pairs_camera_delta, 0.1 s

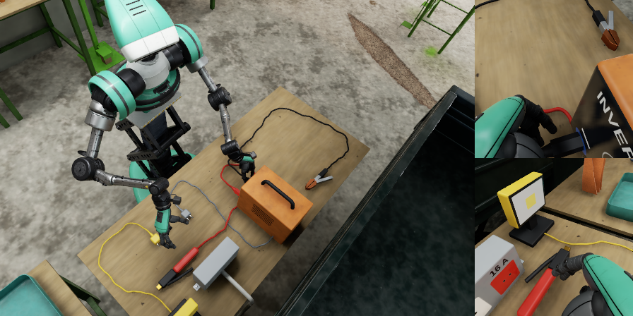R -232 302 1301, 50 56 66, -47 82 -33, 91, tips 15 -5 124, 23 99 125, 7 103 125, -10 40 66, -22 39 59. L 53 91 1535, 7 90 43, -54 40 -74, 27, tips 15 -18 124, 15 -76 125, 6 -43 74, -10 -40 66, -22 -39 59. Base. Camera 2281, 10 -52 -85

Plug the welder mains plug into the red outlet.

R: position x=+0 y=-1 z=+0 grip=-22 thumb thumb_x=+0 thumb_y=+12 thumb_z=+0 index index_x=+0 index_y=-12 index_z=+0 middle middle_x=+0 middle_y=-12 middle_z=+0 ring ring_x=+0 ring_y=+0 ring_z=+0 little little_x=+1 little_y=+0 little_z=+0 | L: position x=-19 y=-31 z=-13 rotation rx=-2.9 ry=+4.6 rz=+3.9 grip=+1 thumb thumb_x=+0 thumb_y=+1 thumb_z=+0 index index_x=+0 index_y=-1 index_z=+0 middle middle_x=-1 middle_y=-1 middle_z=-1 ring ring_x=+0 ring_y=+0 ring_z=-1 little little_x=+0 little_y=-1 little_z=+0 | base forward=+0 left=+0 turn_left=+0.0
